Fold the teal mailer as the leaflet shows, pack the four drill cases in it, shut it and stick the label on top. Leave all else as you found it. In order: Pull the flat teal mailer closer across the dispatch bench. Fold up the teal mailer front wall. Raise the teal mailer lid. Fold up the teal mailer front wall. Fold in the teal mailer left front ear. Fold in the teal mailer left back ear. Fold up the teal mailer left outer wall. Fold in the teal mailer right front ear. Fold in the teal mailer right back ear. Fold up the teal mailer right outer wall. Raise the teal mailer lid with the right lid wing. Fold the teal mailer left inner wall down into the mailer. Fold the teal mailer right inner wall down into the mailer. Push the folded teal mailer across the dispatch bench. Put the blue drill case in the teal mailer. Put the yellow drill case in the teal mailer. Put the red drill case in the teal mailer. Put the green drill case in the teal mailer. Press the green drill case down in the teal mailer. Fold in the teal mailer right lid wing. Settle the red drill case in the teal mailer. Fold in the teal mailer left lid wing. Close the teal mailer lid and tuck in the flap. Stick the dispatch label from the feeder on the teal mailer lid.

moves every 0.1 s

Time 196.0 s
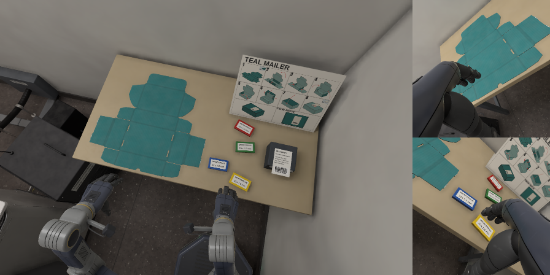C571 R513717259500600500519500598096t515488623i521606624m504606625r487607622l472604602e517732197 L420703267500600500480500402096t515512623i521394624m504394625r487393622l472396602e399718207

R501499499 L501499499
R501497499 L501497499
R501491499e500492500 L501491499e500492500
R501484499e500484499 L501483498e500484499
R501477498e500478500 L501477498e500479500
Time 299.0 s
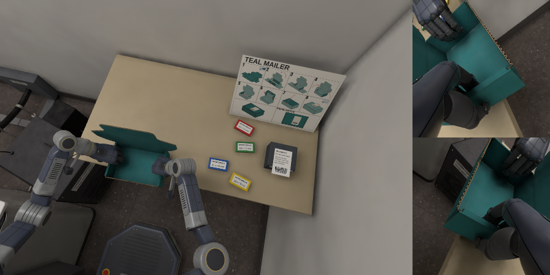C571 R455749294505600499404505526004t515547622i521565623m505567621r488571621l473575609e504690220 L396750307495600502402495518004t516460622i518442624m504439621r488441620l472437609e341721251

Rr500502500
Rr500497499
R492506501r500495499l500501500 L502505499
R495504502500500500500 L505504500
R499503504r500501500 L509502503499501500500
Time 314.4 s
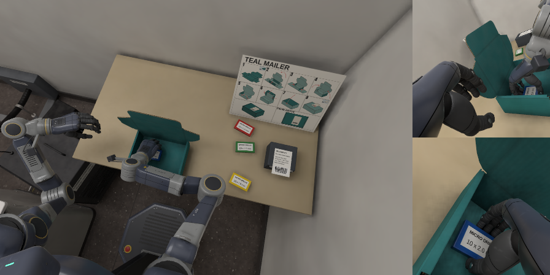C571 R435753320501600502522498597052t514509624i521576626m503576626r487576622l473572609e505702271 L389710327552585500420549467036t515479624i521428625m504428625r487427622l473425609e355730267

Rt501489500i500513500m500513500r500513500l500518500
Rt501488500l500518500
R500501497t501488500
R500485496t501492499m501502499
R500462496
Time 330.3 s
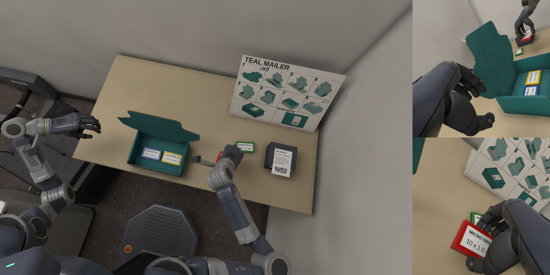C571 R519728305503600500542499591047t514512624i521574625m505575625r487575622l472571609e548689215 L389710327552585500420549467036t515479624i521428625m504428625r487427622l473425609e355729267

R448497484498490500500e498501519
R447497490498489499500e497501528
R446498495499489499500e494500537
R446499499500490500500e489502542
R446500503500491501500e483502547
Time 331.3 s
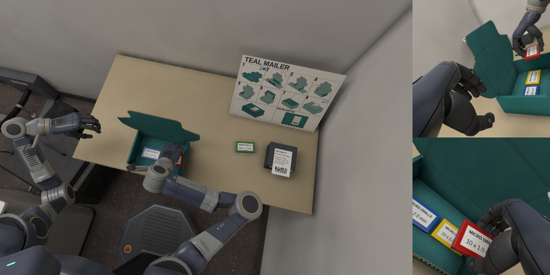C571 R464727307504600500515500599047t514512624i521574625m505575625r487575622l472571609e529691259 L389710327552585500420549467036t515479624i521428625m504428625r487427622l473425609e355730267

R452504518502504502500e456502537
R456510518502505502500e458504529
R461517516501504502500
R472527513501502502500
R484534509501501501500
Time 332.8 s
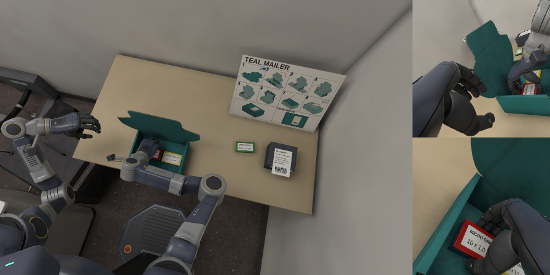C571 R436751320501600502522498597055t514508624i521578626m504579625r487580622l472575609e506701271 L389710327552585500420549467036t515479624i521428625m504428625r487427622l473425609e355730267

Rt500496500l500513500
Rt501499500
Rl500503499
Rl500502500
hold
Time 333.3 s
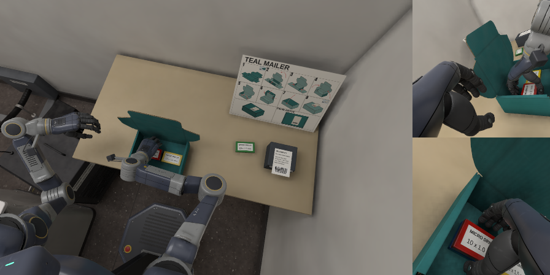C571 R436751320501600502522498597069t515505624i521588626m504588625r487589622l472591609e506701271 L389710327552585500420549467036t515479624i521428625m504428625r487427622l473425609e355730267

Rl500501500
Rl500501500
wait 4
R501500498
hold
hold
hold
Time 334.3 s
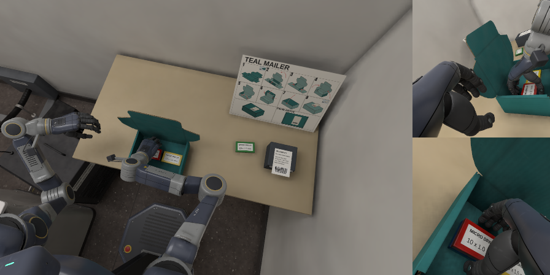C571 R436751319501600502522498597069t515505624i521588626m504588625r487589622l473590609e506701271 L389710327552585500420549467036t515479624i521428625m504428625r487427622l473425609e355730267

R501476498
R502453496e502481510
R509450491e509478508
R519458485e517485499
R533472479e529493487
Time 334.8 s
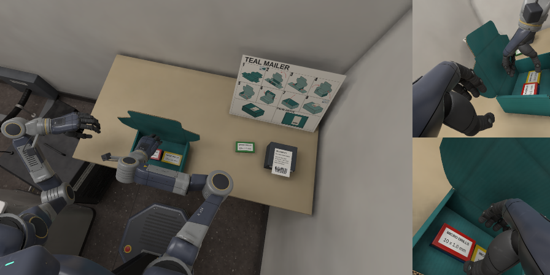C571 R441730315500600503522497598069t515505624i521588626m504588625r487589622l473590609e510693273 L388710327552585500420550467036t515479624i521428625m504428625r487427622l473425609e355730267

R543485477e539498476
R550494482500499500500e545500466
R553498489500498500500i500501500m500501500l500502499e546500458
R554500494499498500500e543499453
R554501496499498499500t500499500r501501500e538497450
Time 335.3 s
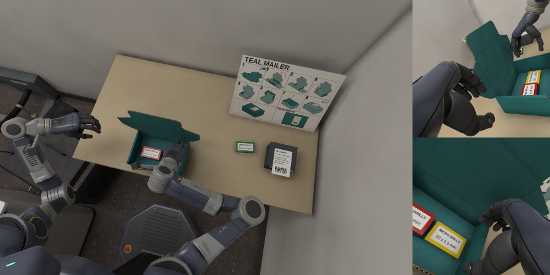C571 R467727308500600503520497598069t515505624i521589626m504589625r487589622l473589609e534693253 L389710327552585500420549467036t515479624i521428625m504428625r487427622l473425609e355730267

R554501497500497499500e532496448
R553500498500497500500m500501500e527496446
R554500498500498500500l499504499e520495448
R554500498500498500500i500501500r500501500e515494451
R554500499500498500500e511493455
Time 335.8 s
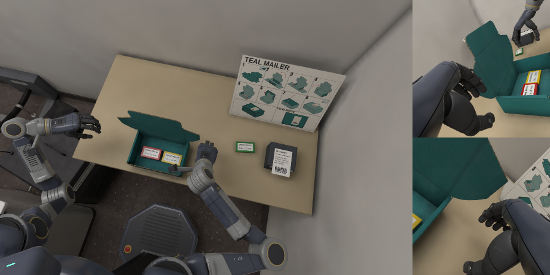C571 R500728307500600502514498599071t515504624i521590626m504590625r488590622l473591608e547690224 L389710327552585500420549467036t515479624i521428625m504428625r487427622l473425609e355730267

R554500500500498500500t500499500e506493462
R553501501500498500500l500501500e504493468
R553501502501498500500i500501500m500501500r500501500e502493475
R552501506501498500500
R551501510500498500500t500499500l500502499
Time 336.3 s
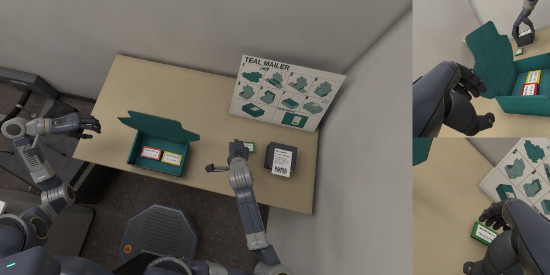C571 R530729310500600503510497599072t515503624i521591626m504590625r488591622l473591608e549686207 L389710327552585500420549467036t515479624i521428625m504428625r487427622l473425609e355730267

R546502518500497499500
R538504527500497499500m500501500
R525512533e500499531
R513520534501499500500l499503499e497504533
R504531522501499499500e494513522
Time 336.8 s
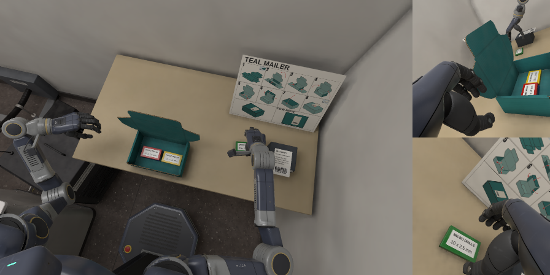C571 R546736326499600502507498600073t515503624i521591626m504591625r488591622l473591608e549686219 L389710328552585500419549467036t515479624i521428625m504428625r487427622l473425609e355730267

R500536507e493518509
R499524499
R498508498
hold
hold
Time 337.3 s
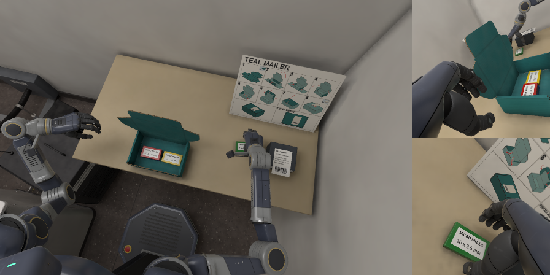C571 R546745326500600503506497600073t515503624i521591626m504591625r488591622l473592608e547691220 L389710327552585500420549467036t515479624i521428625m504428625r487427622l473425609e355730267

hold
hold
R499499499
R498499499
hold
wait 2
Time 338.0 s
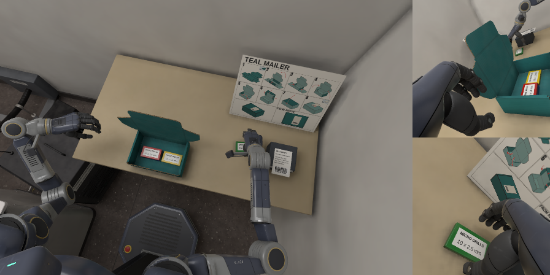C571 R545745326500600503506497600073t515503624i521591626m504591625r488591622l473592608e547691221 L389710327552585500420549467036t515479624i521428625m504428625r487427622l473425609e355730267

R499510501500499500500
R499520502500498500500
R498522501
R499518500
R499511499
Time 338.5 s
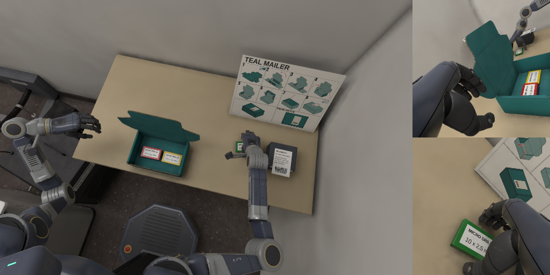C571 R545754327500600503505497600073t515503624i521591626m504591625r488591622l473592608e545696222 L389710327552585500420549467036t515479624i521428625m504428625r487427622l473425609e355730267

R500503499
hold
hold
Rt500505500i500497499m500496500r500497500l500496501
Rt500513500i500489500m500488500r500489500l500488501
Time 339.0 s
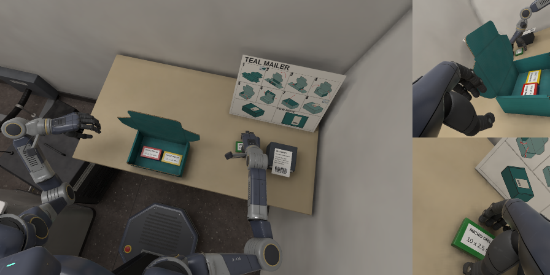C571 R545754327500600502505498600071t515503624i521588625m504589625r488589622l473588609e545696222 L389710327552585500420549467036t515479624i521428625m504428625r487427622l473425609e355730267

Rt500514500i500488500m500488500r500489500l500488501
Rt500513500i500487500m500488500r500489500l499492499
Rt500512500i500488500m500488500r500488500l499492499
Rt500511500i500495500m500493500r500493500l500497500
Rt500503500i499500500m500501500r500498499l500497500
